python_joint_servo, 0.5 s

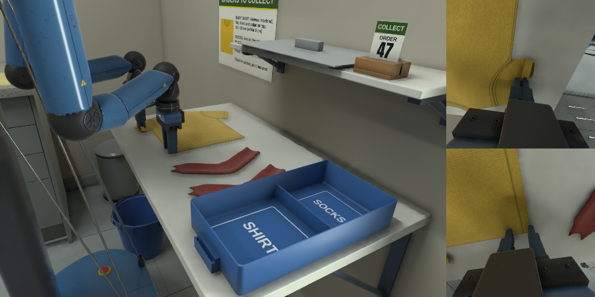R joints -38 -4 104 0 -100 38, 339 -17 836, 0 0 -100, 0 -100 0, 30. L joints -1 -20 118 0 -98 -89, 307 213 835, 0 1 -100, -100 0 0, 4. Torso joints 741. Base. Camera 73 -860 1257, 43 79 -44, 88 -47 1
right.servo_j([-0.655, -0.077, 1.820, -0.002, -1.747, 0.658])
right.gripper.move(0.030)
left.servo_j([-0.014, -0.354, 2.058, -0.006, -1.708, -1.562])
left.gripper.move(0.004)
torso.move(0.741)
base.move(0.000, 0.000, 0.000)

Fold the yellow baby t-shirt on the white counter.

right.servo_j([-0.655, -0.078, 1.811, -0.003, -1.737, 0.658])
right.gripper.move(0.026)
left.servo_j([-0.014, -0.353, 2.051, -0.006, -1.702, -1.562])
left.gripper.move(0.003)
